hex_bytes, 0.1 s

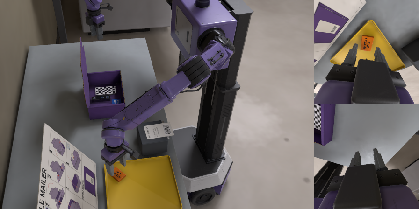R -286 964 1541, 0 100 0, -72 0 70, 40. L -130 1087 805, 0 100 0, 68 0 74, 53. Base. Camera 1147, 2 68 73, 100 -2 0

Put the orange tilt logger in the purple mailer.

8008008008008008009268007FA862800800800709800800800
